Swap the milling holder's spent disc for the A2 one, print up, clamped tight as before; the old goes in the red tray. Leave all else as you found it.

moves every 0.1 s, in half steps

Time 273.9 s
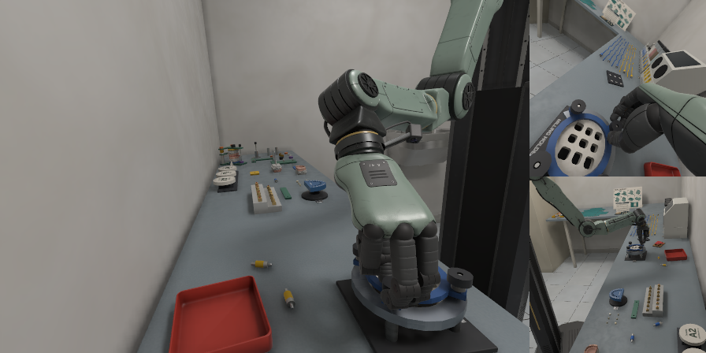C515 R535556317500600499497499400019t521537649i531576650m507573649r487552567e601501397

Rt502501500i499501500m500501500
R502500501t502500499i500502500
Rt502496500i500506500m500505501r500499501
Rt500493500i500507500m501508501r500498506
Rt498493500i500504500m501508501
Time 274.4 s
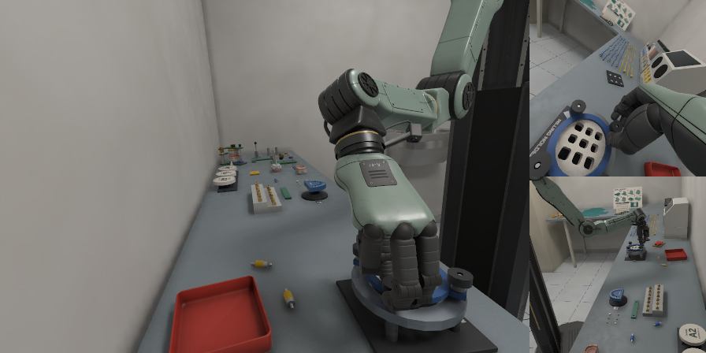C515 R535556317500600500497500400027t522534648i531582650m507578650r487550569e601501397

Rt498497500i499500500m501504500r500499507
Ri500498500r500499506
Rt499500500i500499500m500499500r500499506
Rt499500500
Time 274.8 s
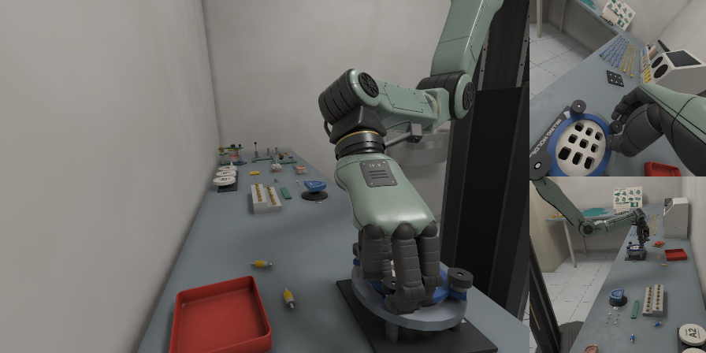C515 R535556317500600500497500400033t520530648i531582650m508582650r487549578e601501397

hold
hold
R500484500
R503470499500504500500
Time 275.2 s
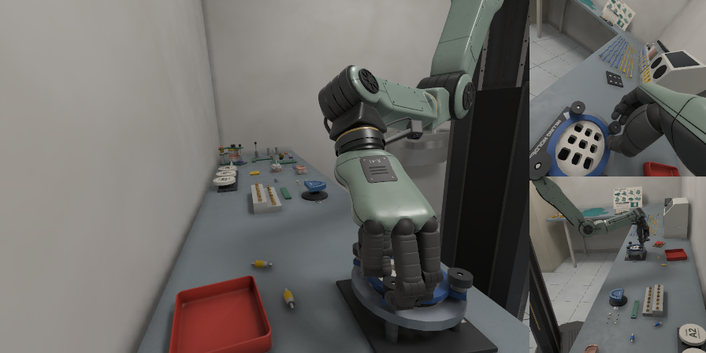C515 R535554317500600500497500400033t520530648i531582650m508582650r487548580e601501397

R515470502500526500500
R530478503502548501500
R537482503502558501500
R536490502499558502500
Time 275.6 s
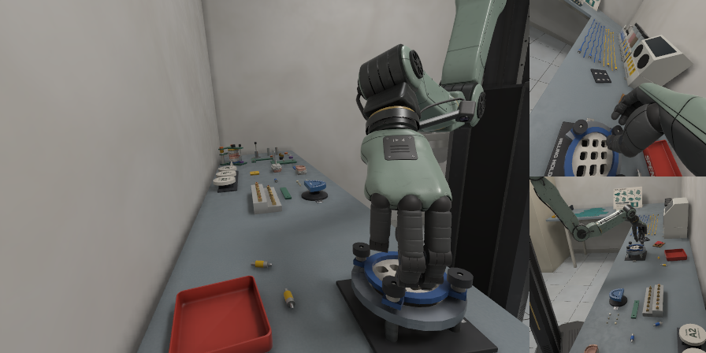C515 R542549317500600500461500408033t520530648i531582650m508582650r487548580e611507401

R531498502499558502500
R530502501500558500500
R530502501500556500500
R531500502500556500500
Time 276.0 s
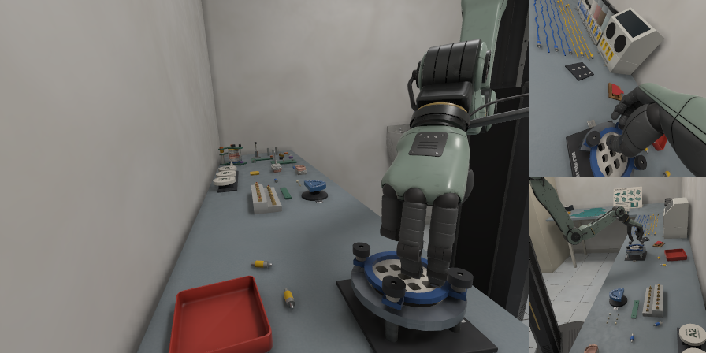C515 R548549318500600500425500433033t520530648i531582650m508582650r487548580e622511405

R531500502500556500500
R531504502500558500500
R533514503501560498500
R536520502503558499500
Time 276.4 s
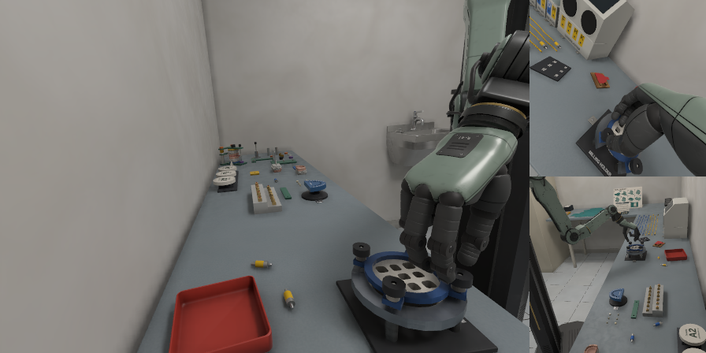C515 R556551318500600500404500473033t520530648i531582650m508582650r487548580e628511403

R525526500502540501500
R510532499500516500500i500498500m500499500
R502526501t500503500i500495500m500496500
R499512502501500498500t500504500i500494500m500495500
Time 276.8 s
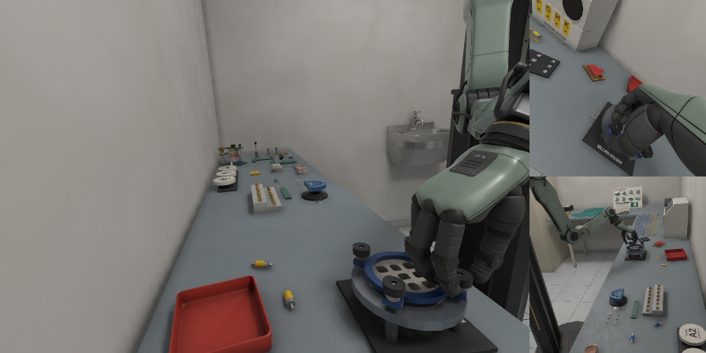C515 R558556319500600500401499485029t520531648i531579650m508579650r487548580e629511402

Ri500494500m500495500
Rt500504500i500494500m500495500
Ri500498500m500495500
Rt500503500m500495500
Rt500501500i499496499m500499499
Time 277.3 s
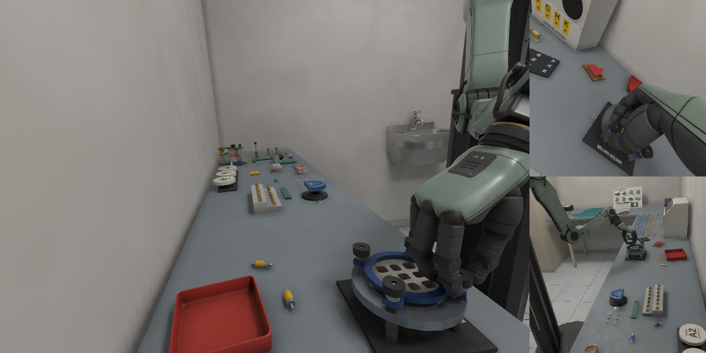C515 R558556318500600500401500485020t520535649i531575651m508574651r487548580e629511402

Rt501512497i499490497m500494497r500500498
Rt502521493i498486495m499490495r500500496
Rt503527490i497483494m499487494
R502498501500480500500r500500496
R502498501500454500500m500487494r500500497
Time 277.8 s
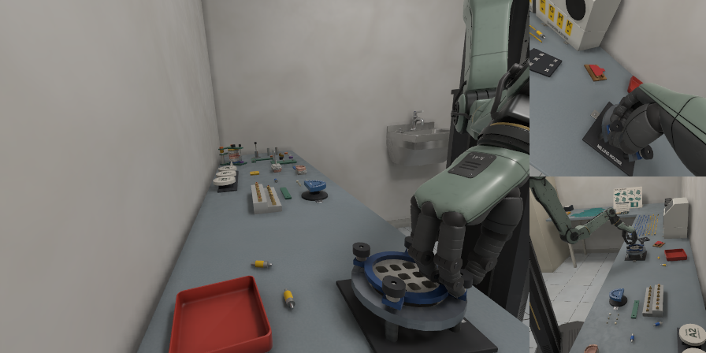C515 R558556318500600500402500479016t520538648i531574650m508572649r487548575e629512403

R502498501500442500500t503526491i498482494r500500497
R502498501500440500500t501525491m500489495r500501497
R502498501498440499500
R501498498498442499500t496524491i496482494r500501497
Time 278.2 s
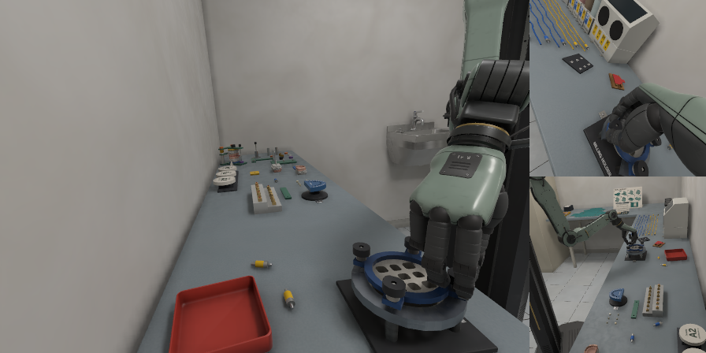C515 R558557319500600501421500439013t526540648i533574651m508570648r487549571e629513409

R502498497500440500500
R504498498500440500500t492524491m500493497r500501497
R504498498498440499500
R504498498498438499500t490523491i496480493m500494497r500501498
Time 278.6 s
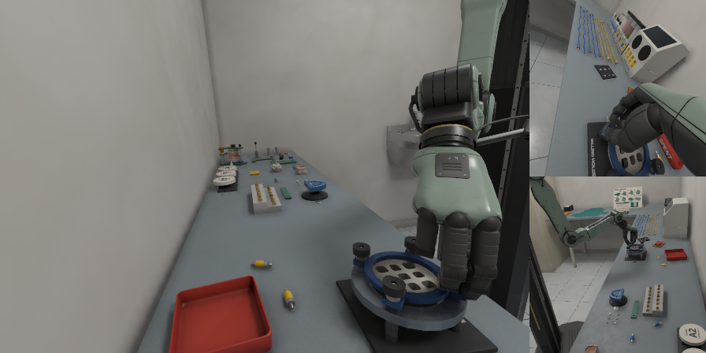C515 R557556319499600500454500411013t527540648i532574651m507569648r487550568e626512409

R503498499500438500500
R502498501501436498500i496483494m500490495r500501499
R500498500501430498500
R498498499500444500500t501512496i498493497m500493497
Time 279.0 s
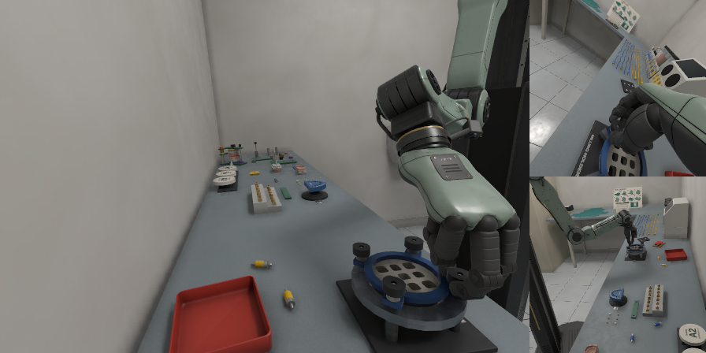C515 R558556319499600500504500400014t517539647i533571650m507573649r487551567e616509405

R499498502500474500500t502500500i500501500m500499500r500499500
Rt502500500m500500501
Rt501500500i500501500m500501500
Rt501500500i500501500
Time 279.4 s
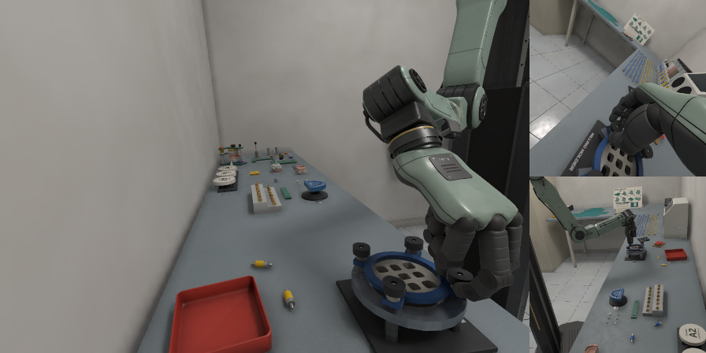C515 R558556319499600500515500401018t519537648i533574651m507575650r487551567e614508403

Rt500499500m500501499
Rt500495500i499505500m500504500r500500501
Rt500492500i498510499m501508500r500499506
Rt500494501i498510499m501508500r500499508
Rt501498501i498504500m501504500r500500508
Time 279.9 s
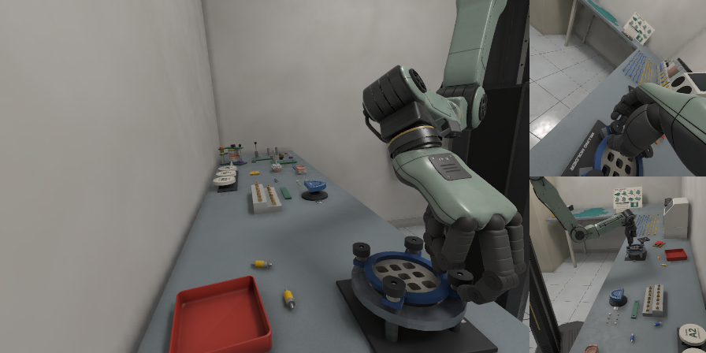C515 R558556319499600500515500401033t519530648i532583650m508582650r487549572e614508403

Rr500499506
Ri500498500m500499500r500499505
hold
Ri500499500
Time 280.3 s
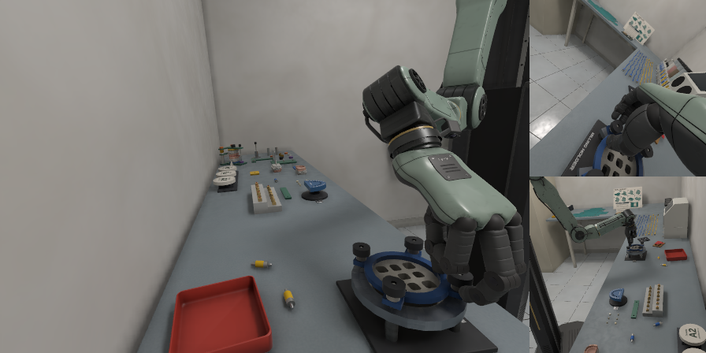C515 R558556319499600500515500401032t520531649i531582650m508582650r487549580e614508403

hold
hold
R500484500
R499468502500506500500
R498468512500532500500
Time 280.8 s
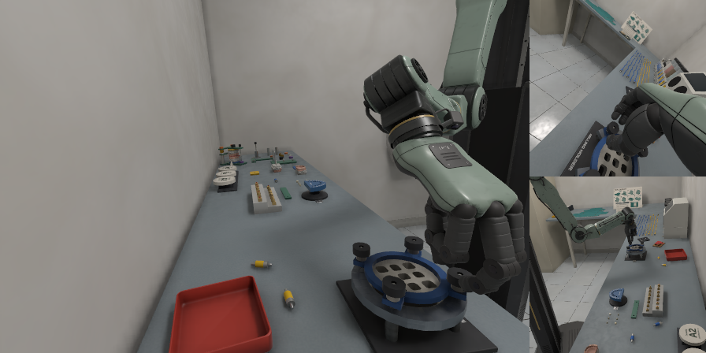C515 R557552319499600500509500400032t520531649i531582650m508582650r487549580e614508403

R500476528501560498500
R499482534500570500500
R498492531500570500500
R499500527500568500500
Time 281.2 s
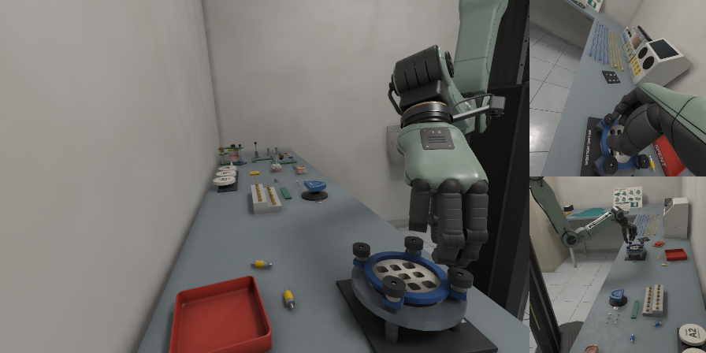C515 R557549326501600500458500409032t520531649i531582650m508582650r487549580e625513411

R497502526502568501500
R500500525502566501500
R500500525501564503500
R499502527501566503500
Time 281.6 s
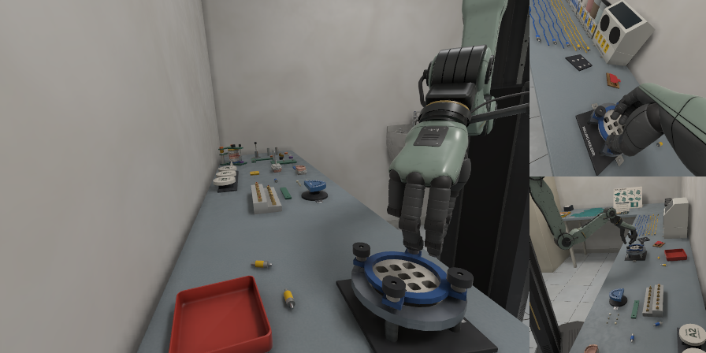C515 R557549332500600500419500442032t520531649i531582650m508582650r487549580e632514416

R498502529500568500500
R498506529500568500500
R497514530502570501500
R498522529503566499500
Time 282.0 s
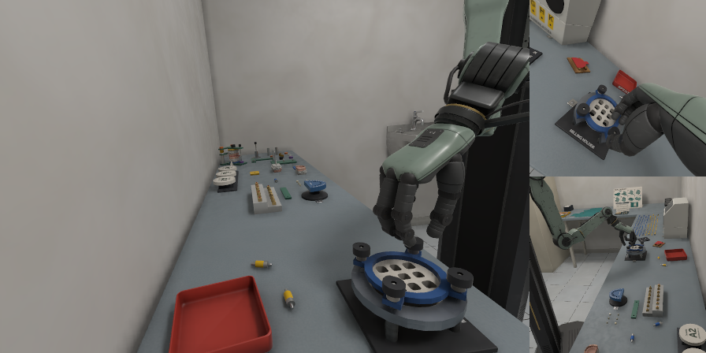C515 R556551339500600499400500491032t520531649i531582650m508582650r487549580e634514415

R499528518503540499500
R501534507503514499500t500502500i500498500m500499500
R502524501t500505500i500494500m500495500
R500508500t500505500
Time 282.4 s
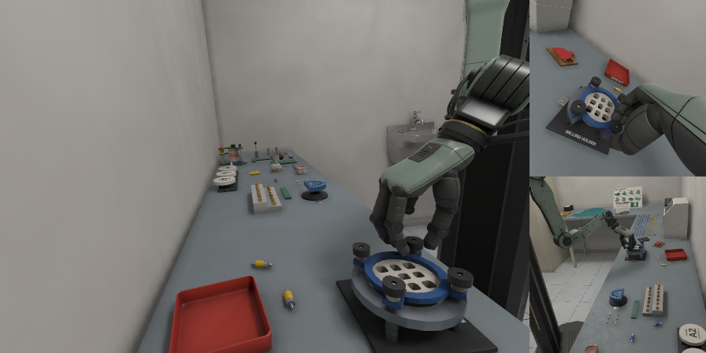C515 R556556340500600500400500503026t520534649i531578650m508579650r487549580e634514414

R500500500t500505500i500494500m500495500
Rt500504500i500494500m500495500
Rt500499500i500494500m500495500
Rt500502499i500498499m500500499
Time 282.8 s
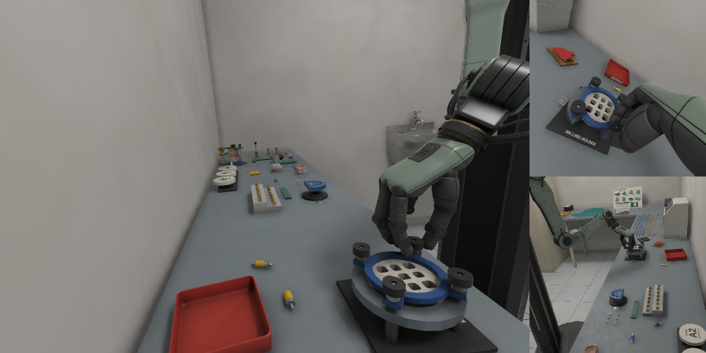C515 R556556340500600500400500503020t520535649i531574651m508575650r487549580e634514414

Rt501513497i499494498m500496498r500500498
Rt502524492i498490496m499492496r500500496
Rt503530489i497486495m499487495
R500500500500496500500i497485495r500500496
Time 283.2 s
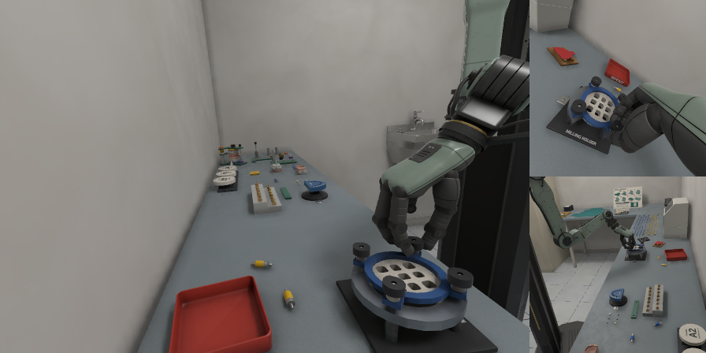C515 R556556340500600500400500503016t520539648i530574650m508575649r487549576e634514414

R499500502500472500500m500487495r500500497
R499498502500448500500t502527490r500500497
R499498502500440500500i498484494r500501497
R500500500499440502500t498528490m499490496r500501497
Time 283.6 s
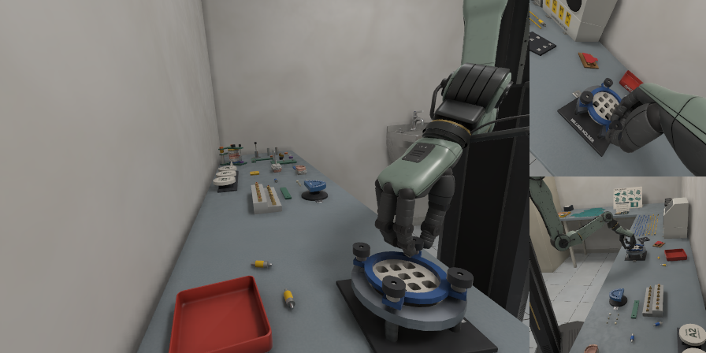C515 R556556341500600501406500466016t525538649i530575651m508571649r487549572e636515419

R501500498497442501500
R500498500498442499500t495528490i498482494r500501497
R498498499500442500500t493520493i498486496m501495498r500501497
R498498499500442500500t492521492i498485495
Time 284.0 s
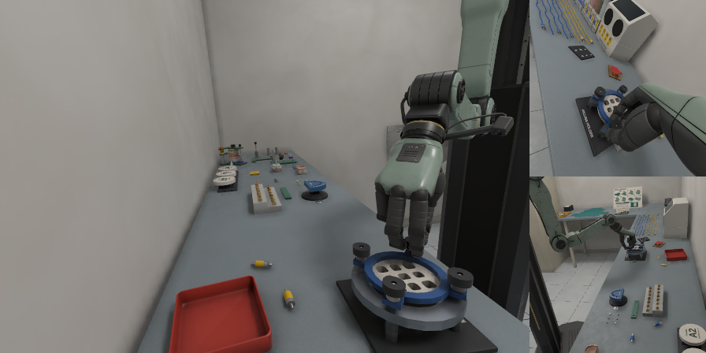C515 R556556341500600500429500429013t526540648i532575651m507570648r487550568e637515422

R499498497500442500500t492524491i497483494m501495497r499502498
R500500496500440500500t492525490i497481493m501494497
R502500497500438500500r500501500
R501500498501434498500t493526490i496483494
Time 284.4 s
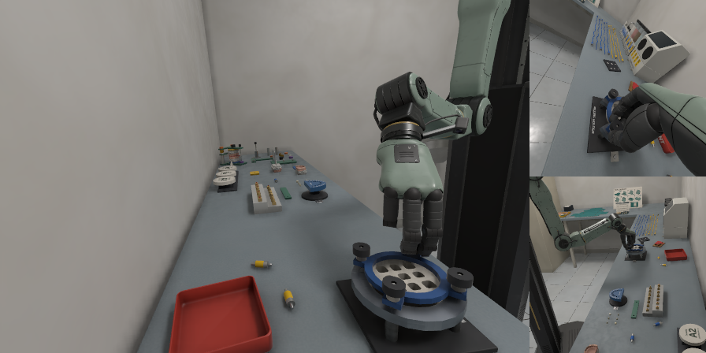C515 R556556341499600500468500405014t518540648i533572650m508573649r486552567e632515420

R498500499501430498500t499523491i496487495
R498498499500450500500t502511497i498495498m500495498
R498498499501480498500t503500500i501501500m500499500r499500499
R498498499501496498500t502500500
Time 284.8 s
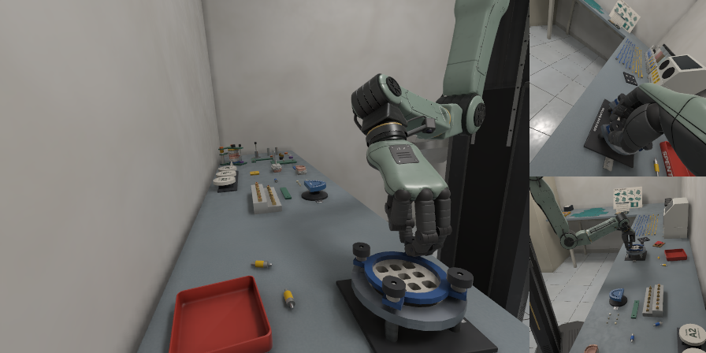C515 R556556341500600500497500400017t519538649i533574650m507574649r486552567e624513416

Rt501500500i500501500m500501500
Rt501500500i500501500
Rt500499500i500502500m500502500
Rt500495500i500507500m500506500r501499502
Rt500493499i499508499m500509500r501497507
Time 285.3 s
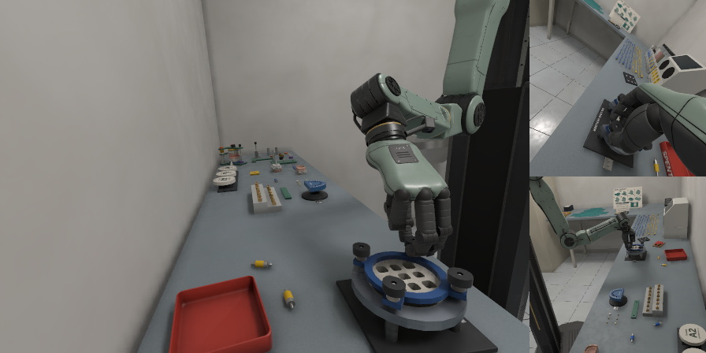C515 R555556341500600500497500400022t519535649i533577650m507576649r486552567e624513416

Rt500494500i498506500m500506501r501497508
Rt500497500i498502500r500497508
Ri499499500r500499506
Rm501499500r500500505
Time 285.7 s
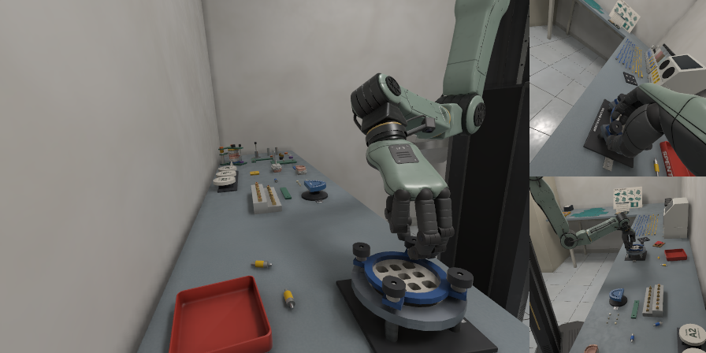C515 R556556341500600500497500400034t519530649i531583650m508583650r486548577e623513416

Rt500501500i500499500
hold
hold
R500484500
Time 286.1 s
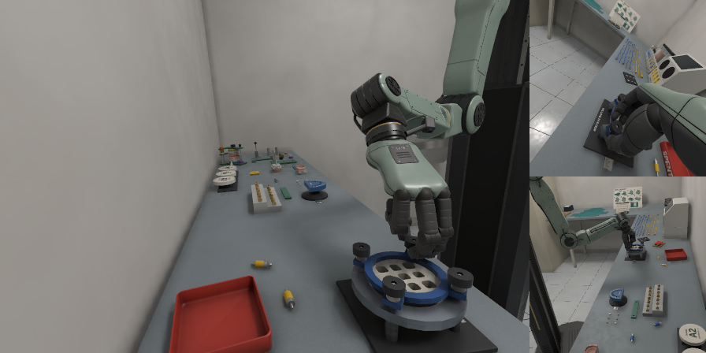C515 R556556341500600500497500400032t519531649i531582650m508582650r487548580e624513416

R497470501497498498500
R484470507479492493500
R473476515459488488500
R465482517451488486500
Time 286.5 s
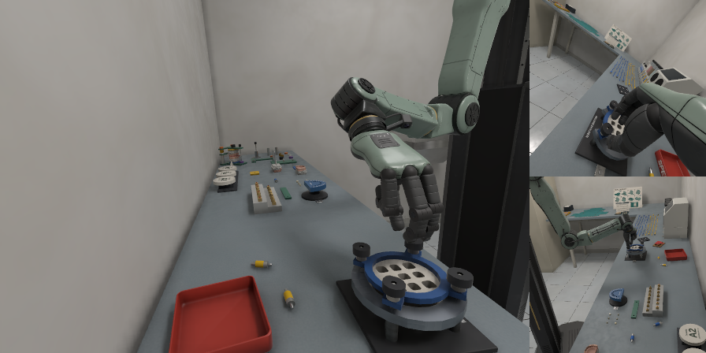C515 R552549342507598479503479402032t519531649i531582650m508582650r487548580e621513417

R461490517452488487500
R465496513462490490500
R481498505
hold
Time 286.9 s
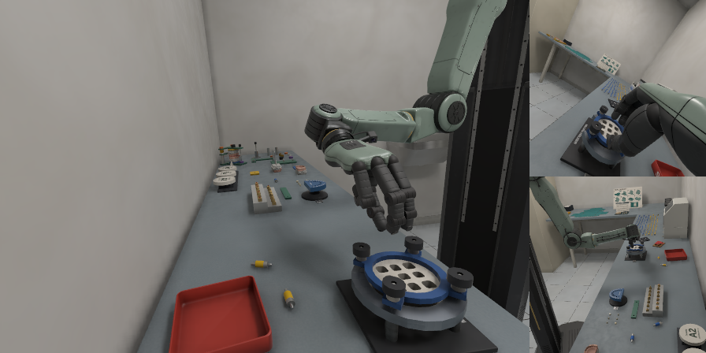C515 R546548343514590459507458410032t519531649i531582650m508582650r487548580e614511419

R503500499500500500500
hold
hold
Rt504501500i500504501m500501500
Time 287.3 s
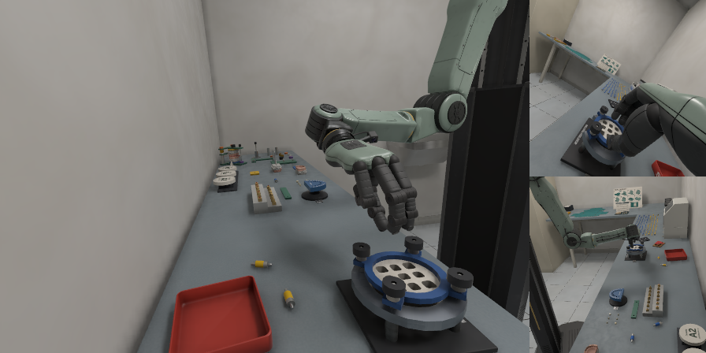C515 R547548343514590459507458410032t519531649i531582650m508582650r487548580e614511419

Rt530513499i502523501m500514504r500499506
Rt555537485i503554492m500547503r499507536
Rt557559465i503573475m498581487r494553563
Rt530571450i502563467m497577475r494607543
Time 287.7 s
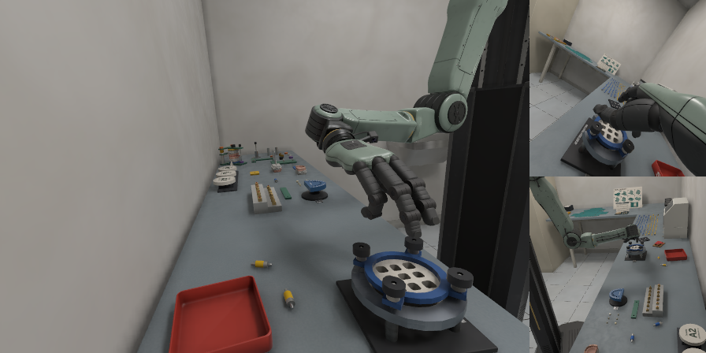C515 R547548343514590459506458410053t582575627i534647637m508647649r487574635e614511419

Rt494562453i500532479r495612503
Rt486535472i500511490m499518486r493568479
Rt488513491i499502499m500508492
Rt497494505i493479517m499483511r498501499
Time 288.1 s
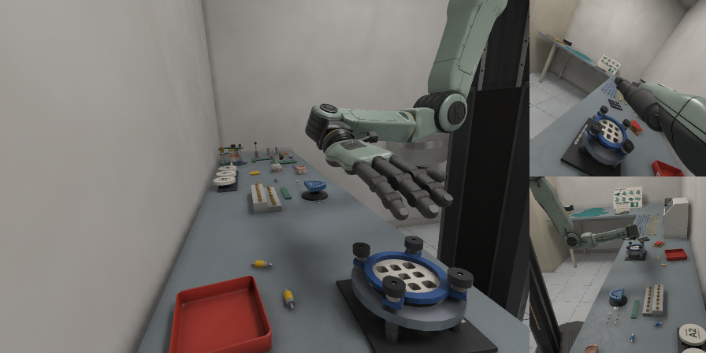C515 R547548343514590459507458410032t573622590i534668621m506678628r478666624e614511419

Rt494477514i489441532m499423520r501453520
Rt483460515i489406527m501383487r506399502
Rt468449505i496418511m503401453r508393460
Rt465455494i501444497m505452448r506435439
